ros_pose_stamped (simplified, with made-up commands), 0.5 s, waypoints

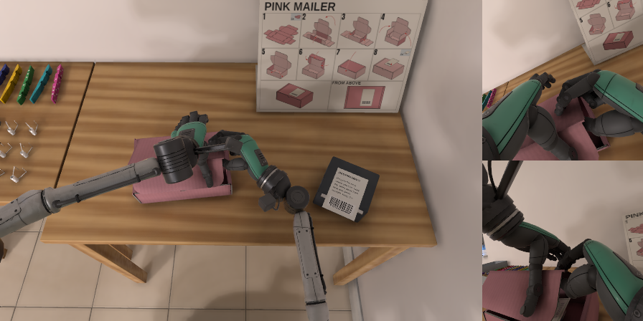R 611 -70 142, 23 90 -36, 80 3 60, 2, tips 12 36 123, 23 51 124, 10 55 124, -10 43 56, -22 42 51. L 616 -62 124, 9 -17 -98, -99 -14 -6, 96, tips 16 37 106, 21 -129 107, 4 -128 110, -13 -131 104, -30 -124 85. Base. Camera 228 -143 781, 49 0 -87, 0 -100 0
right_pose: {position: {x: 0.6107, y: -0.0701, z: 0.1420}, orientation: {x: -0.440, y: -0.697, z: -0.539, w: 0.174}}
right_gripper: {position: 0.0016}
right_thumb: {thumb_x: 0.0121, thumb_y: 0.0364, thumb_z: 0.1234}
right_index: {index_x: 0.0227, index_y: 0.0510, index_z: 0.1240}
right_middle: {middle_x: 0.0095, middle_y: 0.0552, middle_z: 0.1237}
right_ring: {ring_x: -0.0103, ring_y: 0.0431, ring_z: 0.0560}
right_little: {little_x: -0.0216, little_y: 0.0422, little_z: 0.0511}
left_pose: {position: {x: 0.6160, y: -0.0615, z: 0.1241}, orientation: {x: 0.748, y: -0.657, z: 0.090, w: 0.036}}
left_gripper: {position: 0.0960}
left_thumb: {thumb_x: 0.0157, thumb_y: 0.0368, thumb_z: 0.1058}
left_index: {index_x: 0.0213, index_y: -0.1295, index_z: 0.1071}
left_middle: {middle_x: 0.0038, middle_y: -0.1280, middle_z: 0.1100}
left_ring: {ring_x: -0.0127, ring_y: -0.1307, ring_z: 0.1045}
left_little: {little_x: -0.0302, little_y: -0.1235, little_z: 0.0853}
base: {forward: 0.0000, left: 0.0000, turn_left: 0.000}

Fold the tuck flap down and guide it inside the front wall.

right_pose: {position: {x: 0.6065, y: -0.0710, z: 0.1376}, orientation: {x: -0.437, y: -0.698, z: -0.542, w: 0.168}}
right_gripper: {position: 0.0000}
right_thumb: {thumb_x: 0.0252, thumb_y: 0.0647, thumb_z: 0.1094}
right_index: {index_x: 0.0209, index_y: 0.0441, index_z: 0.1204}
right_middle: {middle_x: 0.0044, middle_y: 0.0386, middle_z: 0.1146}
right_ring: {ring_x: -0.0108, ring_y: 0.0434, ring_z: 0.0560}
right_little: {little_x: -0.0212, little_y: 0.0422, little_z: 0.0512}
left_pose: {position: {x: 0.6304, y: -0.0582, z: 0.1476}, orientation: {x: 0.717, y: -0.645, z: 0.249, w: -0.083}}
left_thumb: {thumb_x: 0.0137, thumb_y: 0.0358, thumb_z: 0.1068}
left_index: {index_x: 0.0206, index_y: -0.1293, index_z: 0.1069}
left_middle: {middle_x: 0.0038, middle_y: -0.1297, middle_z: 0.1081}
left_ring: {ring_x: -0.0124, ring_y: -0.1301, ring_z: 0.1043}
left_little: {little_x: -0.0306, little_y: -0.1248, little_z: 0.0833}
base: {forward: -0.0002, left: -0.0001, turn_left: 0.000}
